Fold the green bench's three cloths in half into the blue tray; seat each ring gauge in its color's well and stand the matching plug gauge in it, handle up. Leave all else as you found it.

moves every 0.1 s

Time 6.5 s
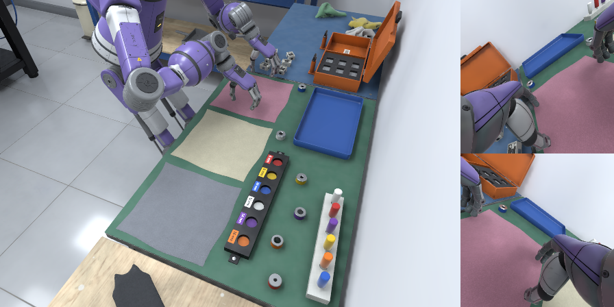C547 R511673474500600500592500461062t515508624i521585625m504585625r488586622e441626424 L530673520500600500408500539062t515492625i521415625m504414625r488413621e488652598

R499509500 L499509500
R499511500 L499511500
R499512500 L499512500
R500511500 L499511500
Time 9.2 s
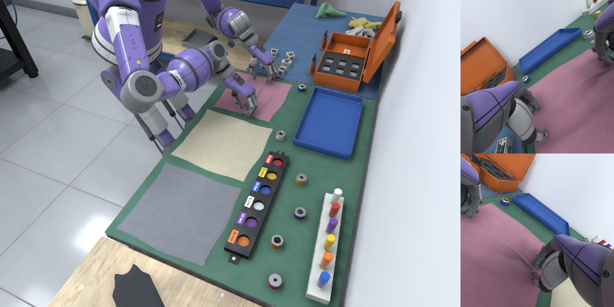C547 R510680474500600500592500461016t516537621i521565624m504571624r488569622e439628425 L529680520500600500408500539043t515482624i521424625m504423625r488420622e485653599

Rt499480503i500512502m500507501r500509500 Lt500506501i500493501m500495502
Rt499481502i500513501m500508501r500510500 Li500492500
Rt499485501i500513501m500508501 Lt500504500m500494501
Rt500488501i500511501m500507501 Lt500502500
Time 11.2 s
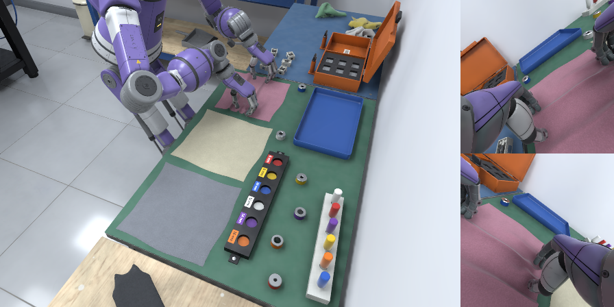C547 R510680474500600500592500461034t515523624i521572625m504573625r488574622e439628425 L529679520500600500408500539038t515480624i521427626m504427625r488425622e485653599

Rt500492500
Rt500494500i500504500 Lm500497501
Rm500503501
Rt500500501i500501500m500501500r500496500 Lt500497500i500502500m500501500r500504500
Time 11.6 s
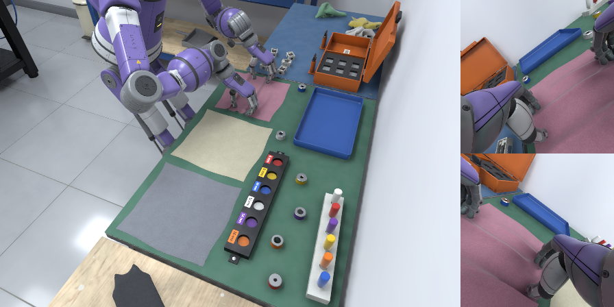C547 R510680474500600500592500461042t515517624i521575625m504573625r488574622e439628425 L529679520500600500408500539040t515480624i521424626m504427625r488426622e485653599

Rt501514498i500493499m500497499r500495500 Lt501488498i499508499m500503499r500506500
Rt502527493i500486497m500493498 Lt501479495i499513497m500506498
Rt503538488i499481495m500490497 Lt501479494i499514497m500507498r500504500
Rt502524492i499487497m500491498r500497500 Lt499509502i500499500m500498501r500497500
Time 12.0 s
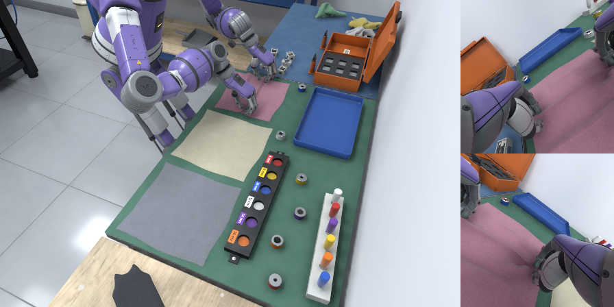C547 R510680474500600500592500461002t517546617i520560622m504566623r488569622e439628425 L530680520500600500408500539010t516460620i520436623m504433623r488432622e485653599

Rt500505500i500495500m500494500r500494500 Li501493502
Rt500498502i500497500m500498501r500496500 Lt499514504m500497502r500498500
Rt499490504i500502501m500502501r500500499 Lt500505501i501495502m500498502
Rt498481506i500509502m500506502r500505500 Lt500503501m500498502
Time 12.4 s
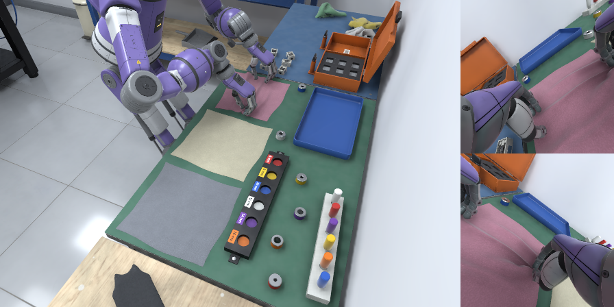C547 R510680474500600500592500461002t517544619i520559623m504563624r488565621e439628425 L529680520500600500408500539028t515474624i521431625m504431625r488429622e485653599

Rt498480505i501510502m500507501r500505500 Lt500503501i500496502
Ri501509502m500507502 Li500495501
Rt500491501i501506501 Lt500502500
Rt500493501i500505501m500504501r500501500
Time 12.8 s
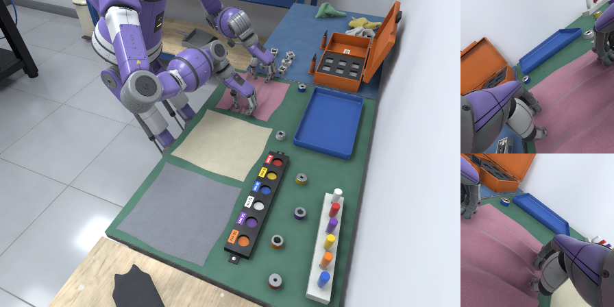C547 R510680474500600500592500461028t515526624i521569625m504569625r488570622e439628425 L529679520500600500408500539031t515477625i521430626m504431626r488429622e485653599

Rt500494501 Lm500497501
Rt500501500i500501500m500501500r500496500 Lt500498500i499500500m500501500r500502500
Rt501510499i500495499m500497500r500494500 Lt500496499i500503499r500505500
Rt502519496i500490498m500494499 Lt501491498i500506499m500503499r500507500
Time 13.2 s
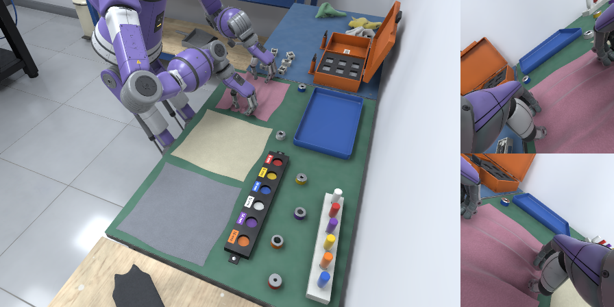C547 R510680475500600500592500461026t515528624i521567625m504569625r488566622e439628425 L530680520500600500408501539028t515475624i521432625m504432625r488433622e485653599

Rt503526492i499486496m500492498 Lt501487497i500508498m500504499r500506500
Rt502520493i499489497m500492498r500498500 Lt501487497i500509498m500504499
Rt500508497i500495499r500497500 Lt502482494i499513496m500506498r500502500
Rt500503500m500497500r500497500 Lt501489497i500508498r500502500
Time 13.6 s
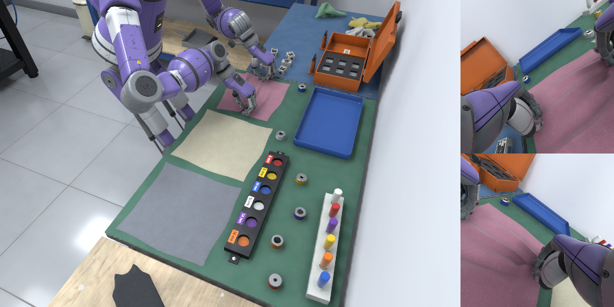C547 R510680474500600500592500461001t517545619i521560623m504562623r488563622e439628425 L530680520500600500408500539001t517456619i521443622m504436624r488438622e485653599

Rt500502500r500497500 Lt499512504i500493502m500498501r500499500
Rt500504499i500494499m500497500r500497500 Lt499508503i500496502m500499501r500502500
Rm500496500r500497500 Lt499511504i500495502m500498502r500499500
Rt500503500 Lt500501501m500498501r500502500
Rt500501500i500496499m500497499r500498500 Lt500490497i500503499m500501500
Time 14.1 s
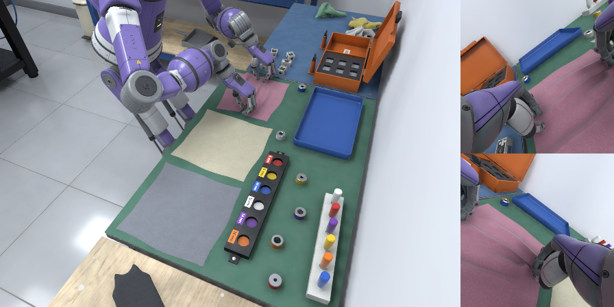C547 R510680474500600500592500461001t517544620i521559624m504561625r488559622e439628425 L529680520500600500408500539012t516466623i521440624m504437624r488438622e485653599

Rt500502500i500495499m500497499r500498500 Lt502480493i500509497m500504499r500503500
Rt500503499 Lt503474488i499514495m500507498
Lt502482491
Rt500503499r500499500 Lt499514505i500496502m500498502r500499500
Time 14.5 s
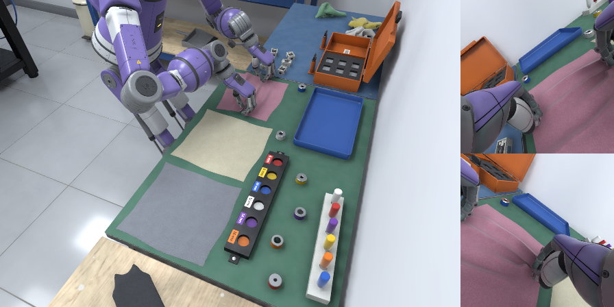C547 R510680474500600500592500461001t517544621i521559624m504561624r488557622e439628425 L530680520500600500408500539000t515451618i520443623m504442623r488441622e485653599

Rt500505498i499494498m500497499 Lt500511505m500496502r500502500
Rt501513494i499489496m500494498 Lt501500501i500503500m500500501
Rt501516493i499487495m501493497 Lt500505502i501498501m500499501r500501500
Lt501495499i500501500m500501501r500502500
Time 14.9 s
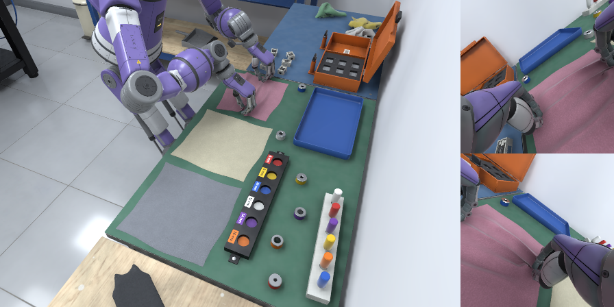C547 R510680474500600500592500461000t517544621i521559624m504560624r488556622e439628425 L530680520500600500408500539000t516458622i520444624m504441624r488443622e485653599

Rt502519491i499485494m501492497 Lt499505502i501498501m500500501r500501500
Rt503524487i499481492m500490496r500499500 Lt500500501i500499500r500502500
Lt501490496i500506498m500503499r500502500
Lt503478490i499512496m500506498r500502500
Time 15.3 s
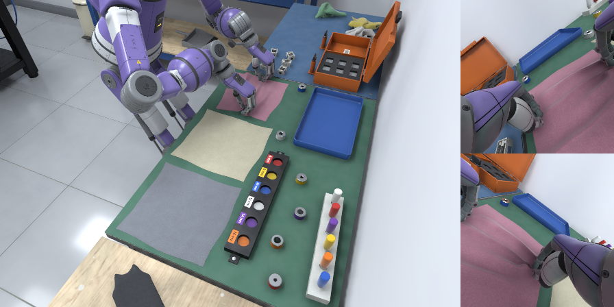C547 R510680474500600500592500461000t517545621i521559625m504559625r488555622e439628425 L530680520500600500408500539000t516455622i521445624m504443624r488445622e485653599

Rt503524487i499480492m500490496r500499500 Lt503475487i499514494m500507497
Rt503525486m501489496 Lt504475486i499516493m501507497r500501500
Ri500479491r500499500 Lt504475486i499517492m501508496r500501500
Rt504526485r500499500 Lt505476486
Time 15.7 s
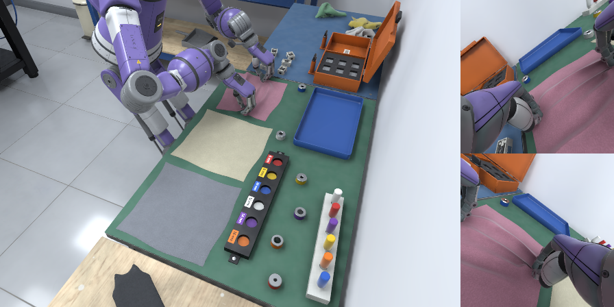C547 R510680474500600500592500461000t517546621i523558625m505559625r488554622e439628425 L530680520500600500408500539000t514451620i519445624m504445624r488446622e485653599

Rm500489495r500499500 Lt505476486i499518492m500508497r500501500
Rm500489495r500499500 Lr500501500
Rt502525486r500499500
Rm500489495 Lt506477486i498519491m501508496r500502500
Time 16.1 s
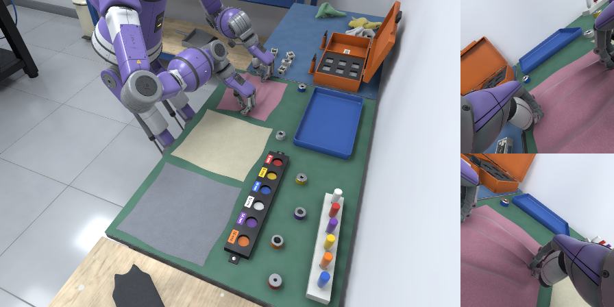C547 R510680474500600500592500461000t518547621i526558625m504558625r488553622e439628425 L530680520500600500408500539000t514448619i522446624m504447623r488448622e485653599

hold
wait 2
Rm501489495 L500497500
L500494500
L501491499
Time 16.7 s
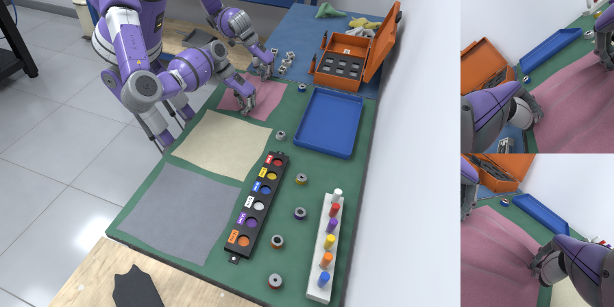C547 R510680474500600500592500461000t518547621i526558625m504558625r488553622e439628425 L530679520500600500408500539000t515448619i522446624m505447623r488449622e485653599

L500491499
L500494500t500508505i499502501m499501502r500504500
hold
Li499504500m500502501
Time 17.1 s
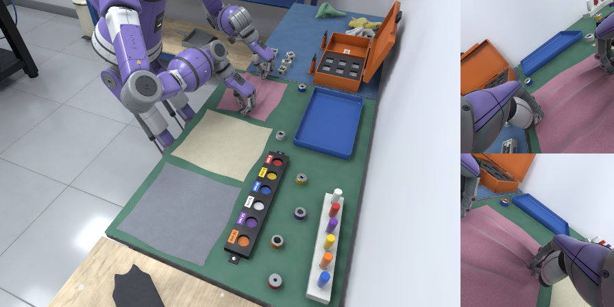C547 R510680474500600500592500461000t518547621i526558625m505558625r488553622e439628425 L530676520500600500408500539000t514451622i522444626m504448625r488452622e486653598

Lt502495498i498509497m500502499r500498500
Lt502497499i499508497r500497500
L498500500t501501500i499505498m500499499r500495500
L495500500t501507501i500502499m500498500r500496500
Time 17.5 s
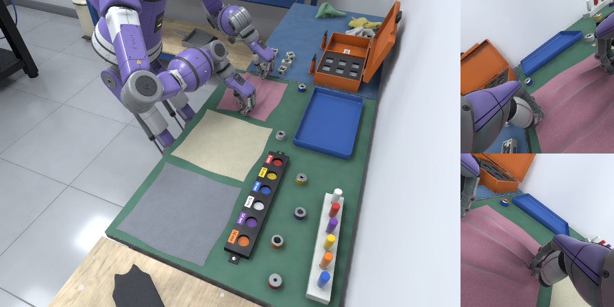C547 R510680474500600500592500461000t518547621i526558625m505558625r488553622e439628425 L529676520500600500408500539000t514451622i522445626m504448625r488449622e486653599

L494500500500500499500t500516502i500494500m500491501r500492500
L494501501t500511502i500499500m500496501r500496500
L494500501t500512501i500494500m500493500r500493500e499498505
L494500501499500499500t500504500i500498500m500498500r500497500e499498505
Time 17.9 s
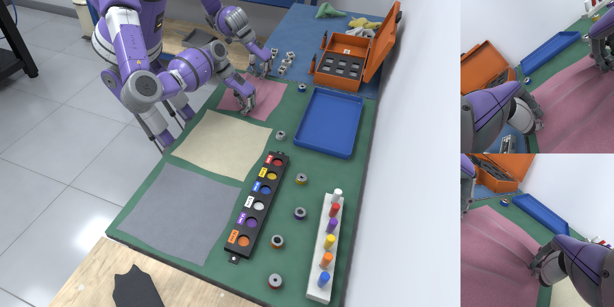C547 R510679474500600500592500461000t518547621i526558625m505558625r488553622e439628425 L527676521501600500408501539007t514464624i522442626m504442626r488442622e484653600

L495500501t500508500i500493500m500493500r500492500e497500504
L494501501t501502501i499498500m500498500r500497500
L494500500500500499500t501506501i499494500m500494500r500493500
L495500500t501510500i499490499m500490499r500490500
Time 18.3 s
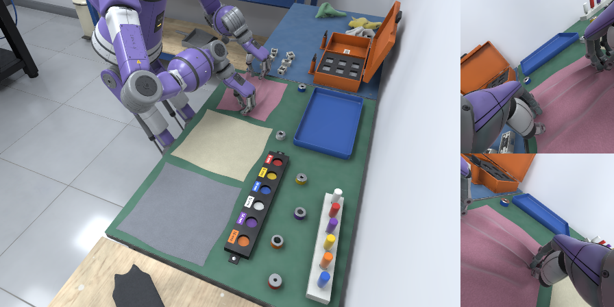C547 R510680474500600500592500461000t518547621i526558625m505558625r488553622e439628425 L524676521503600499408503539018t515470625i521437626m504437625r488436622e483653601

L497500500t500515500i500485500m500485500r500486500
Lt500516500i500484500m500484500r500485500
Lt500511500r500489500
hold
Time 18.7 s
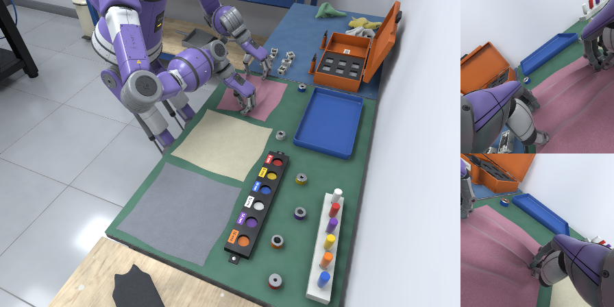C547 R510680474500600500592500461000t518547621i526558625m505558625r488553622e439628425 L524676521503600499408503539054t515487625i521419626m504419625r488419622e482653601

hold
hold
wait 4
L500502500
L500505500
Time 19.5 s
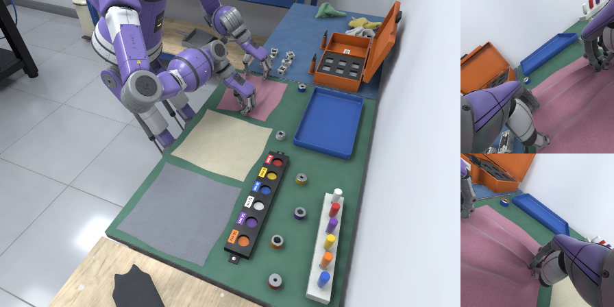C547 R510680474500600500592500461000t518547621i526558625m505558625r488553622e439628425 L524676521503600499408503539057t515489625i521417626m504417625r488416622e482653601

L500506500
L500506500
L500505500
L500504500
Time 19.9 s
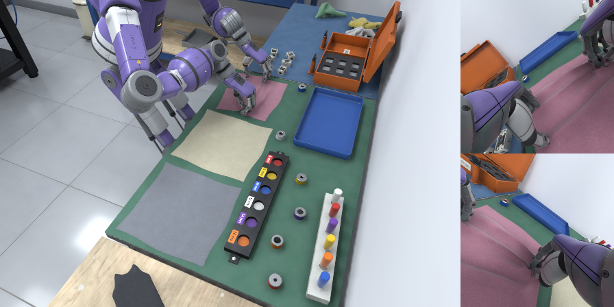C547 R510680474500600500592500461000t518547621i526558625m505558625r488553622e439628425 L524679521503600499408503539057t515489625i521417626m504417625r488416622e482653601

L500503500
hold
L500503500
L500504500
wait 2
Lt500497500i500501500m500501500r500504500
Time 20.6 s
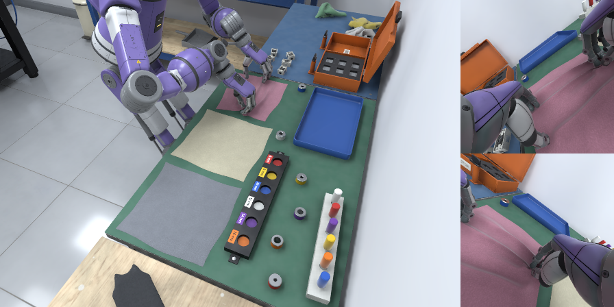C547 R510680474500600500592500461000t518547621i526558625m505558625r488553622e439628425 L524679521502600499408502539057t515489624i521417626m504417625r488417622e481653601

Lt501491500i500504500m500502500r500506500
Lt501485498i500507499m500504499
Lt501484498i500507499m500504499
Lt502476496i500510498m500506499r500503500
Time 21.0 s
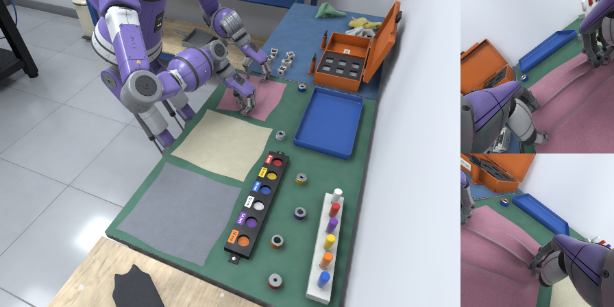C547 R510680474500600500592500461000t518547621i526558625m505558625r488553622e439628425 L523680521502600499408502539045t515482624i521424625m504421624r488422622e481653601

Lt502482497i500508499m500505500r500504500
Lt501487498i500507500m500506500r500505500
Lt500498500m500505500r500506500
Rt502526486 Lt499503501i500501500r500506500
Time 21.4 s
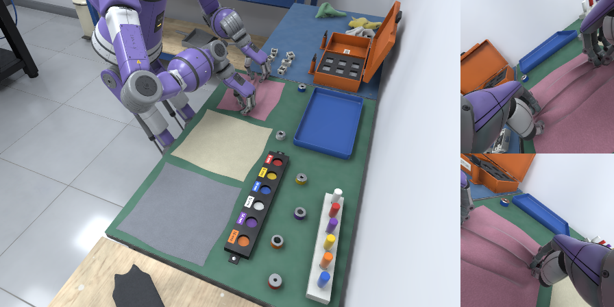C547 R510680474500600500592500461000t518547621i526558625m505558625r488553622e439628425 L524680521503600499408503539021t516466621i521431624m504428624r488429622e481653602

Lt499504502r500505500
Ri494480491r500499500 Lt499504502m500501501
Rt502526485i493479491m500488495 Lt500505502i500499501m500500501r499500500
Lt499510502i500496501m500498501r500495500
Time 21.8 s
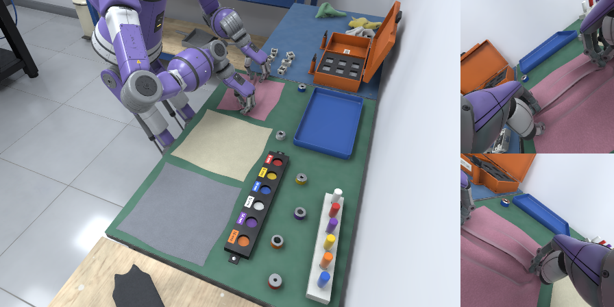C547 R510679475500600500592500461000t517552619i526547621m504558625r488552622e439628425 L524680521503600499408503539024t516468623i521430625m504429625r487432622e481653602

Rt503521487i494491496m500488495r500499500 Lt499513502i500495501m500496501r500493500
Lt499513501r500494500
Rr500499500 Lt499514501m500496500
Rt505519488i497488494 Lt499514501
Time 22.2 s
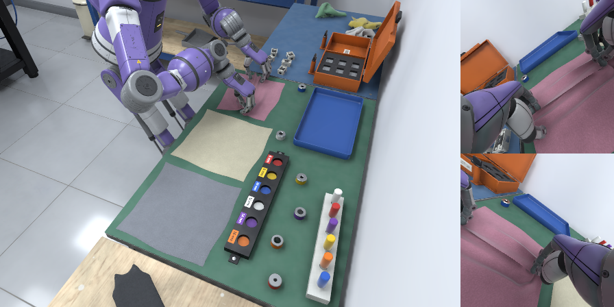C547 R510679475500600500592500461000t514554619i522548622m502558625r488551622e439628425 L524680521503600499408503539035t515476623i521426625m504426625r487425622e481653602

Lt499513501m500497500
Rm502487494 Lt499507501i500502500m500501500r500502500
Ri496491495r500499500 Lt500497500i500503499r500506500
Rt504520488 Lt501489499i500507499m500504500
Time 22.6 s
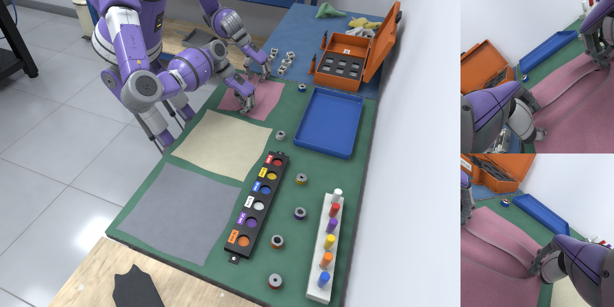C547 R510679475500600500592500461000t515554618i525545621m502557625r488551622e439628425 L524680521503600499408503539036t515478623i521427625m504425625r487427622e481653602

Ri495492496 Lt501482497i500509498m500505499
Lt501485497
Rt503512492m502491496 Li500505499m500504499r500503500
Rt505510494i497490495m501495498 Lt500500501i500501500m500503500r500504500
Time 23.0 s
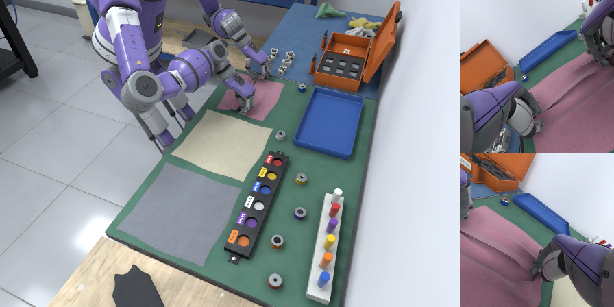C547 R510680474500600500592500461000t514562614i522546622m504550622r488550622e439628425 L524680521503600499408503539014t516462621i521436623m504430624r487431622e481653602

Lt499505502i500499501
Lt499504502i500500501r500503500
Rm501494497r500499500 Lt500504501i500499501m500502501
Lt500499500i500502500m500504500r500502500
Lt500496499i500503499
Lt501489496i500507498m500506498r500501500
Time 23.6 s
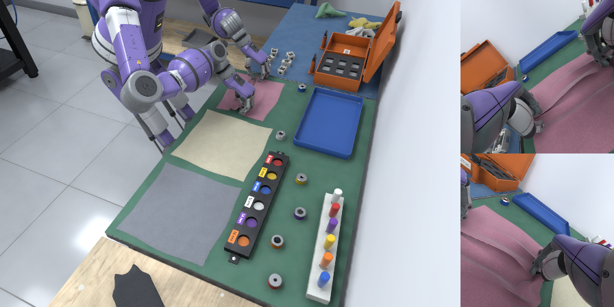C547 R510680474500600500592500461000t515563615i523545621m504550622r488549622e439628425 L524680521503600499408504539015t516464622i521437624m504431625r487437622e481653602

Lt501485494i500510497m500508498r500501500
Lt503479490i499514495m500510497r500501500
Lt502482491r500502500
Lt502482491i499515495m501506498r500502500
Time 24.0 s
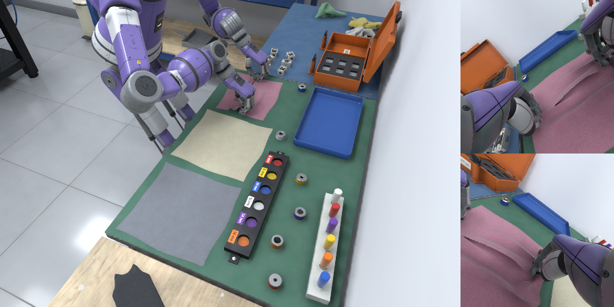C547 R510680474500600500592500461000t515563615i523545621m504550622r488549622e439628425 L524680521503600499408503539000t516454619i520440623m504439623r487438622e481653602

Lt503482491m501506499r500503500
Lt503481490i500517494m500506499r500503500
Lt503480489i500518493m500507498r500503500
Lt503479489m500508498r500503500
